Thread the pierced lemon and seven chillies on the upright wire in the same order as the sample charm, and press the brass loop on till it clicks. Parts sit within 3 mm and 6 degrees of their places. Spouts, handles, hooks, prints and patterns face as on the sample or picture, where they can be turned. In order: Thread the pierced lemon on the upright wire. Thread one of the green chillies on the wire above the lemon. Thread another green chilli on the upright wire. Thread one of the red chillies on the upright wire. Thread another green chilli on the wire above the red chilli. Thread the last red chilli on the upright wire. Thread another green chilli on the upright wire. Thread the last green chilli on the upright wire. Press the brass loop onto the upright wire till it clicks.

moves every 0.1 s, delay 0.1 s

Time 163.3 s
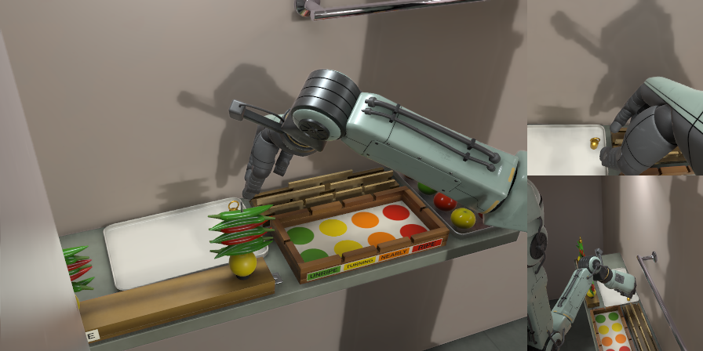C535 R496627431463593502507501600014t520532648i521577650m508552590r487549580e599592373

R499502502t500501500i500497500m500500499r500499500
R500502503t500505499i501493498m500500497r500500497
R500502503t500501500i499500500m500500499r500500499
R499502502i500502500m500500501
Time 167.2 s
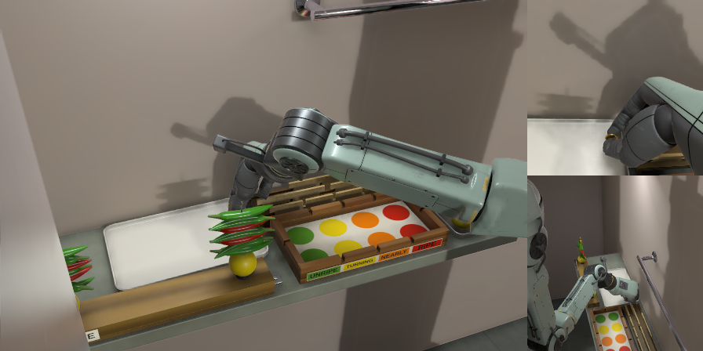C535 R490641435462593502506500600000t520544648i522566650m508552590r487548580e595592374

Rt500504500i501496500
Rt500504500i500497500
Rt500504500i500499500
Rt500501499i500497499
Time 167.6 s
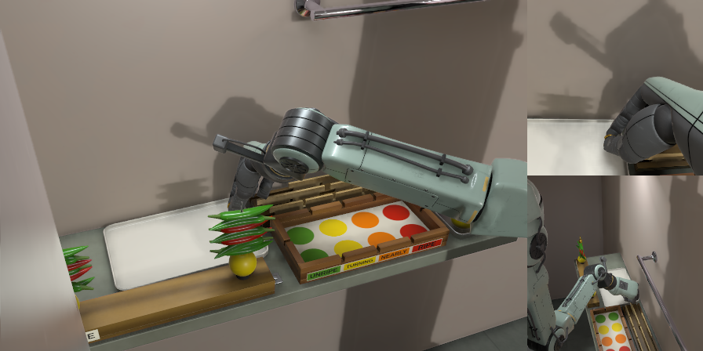C535 R490641435462593502506500600000t520547649i522564651m508552590r487548580e595592374

Rt500505498i501492497m500500497r500500498
Rt501508497i501492497m500499496r500500496
R500499500t501514496i501492497
R500493500t501516496m500500496r500500496
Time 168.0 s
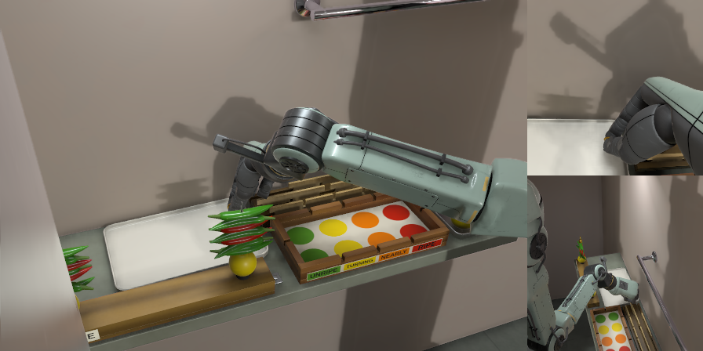C535 R490640435462593502506500600000t519545649i523558649m508552586r487548576e595592374

R500484498t502516495i501493497m500500496r500500497
R501472491500498500500t502511497i501496499m500500496r500500497
R502462483500497500500t502509498i500498500m500500496r500501497
R503459474500496500500i500497499m500500496r500501497
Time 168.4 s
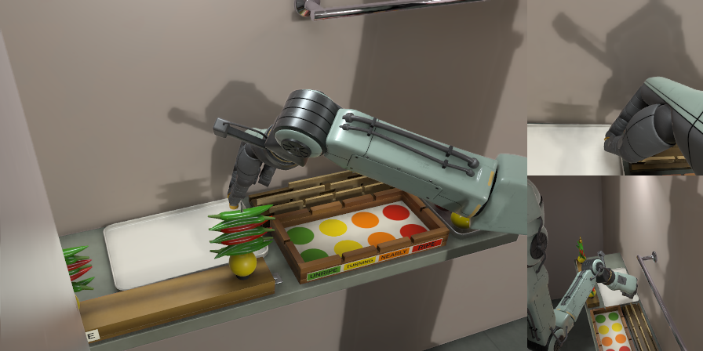C535 R490629431462592502504500600000t519547649i523560650m508552582r487549573e596592374

R504460468500495500500t502511497i501494498r500501497
R504461466500494500500t502512496i501492497m500501497r500501497
R504461466500494500500t503513496i502491497
R504462465499494499500t503514495i502490496m500501498r500501498
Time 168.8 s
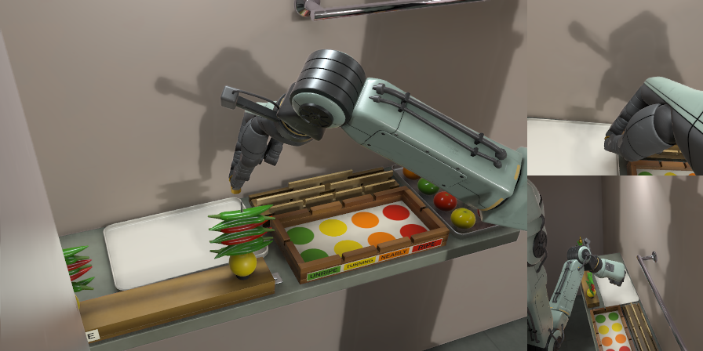C535 R492611416461592500496499600000t519547649i523560650m508553578r487550569e598592373

R504464463499494499500t503515495i502489496m500501498r500502499
R504471462499495500500t503515495
R505479463499496500500
R504490470
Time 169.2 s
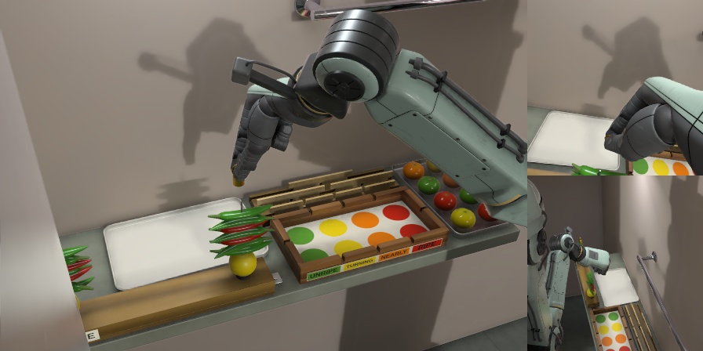C535 R495598400462592496489499599000t519549649i523561650m508554576r487552568e597592372

R502498480
R500501490
Rt503512496i502489496r500500499
Rt503508498i501493498
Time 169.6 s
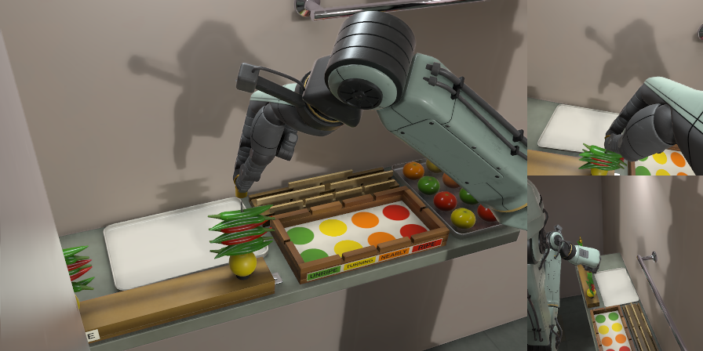C535 R495598394462592496488500599000t519549649i523561650m508554576r487552568e597592372

Rt502507498i500495498m500500501r500499500
Rm500500502r500499502
R500501499499500499500
R501504499498500499500
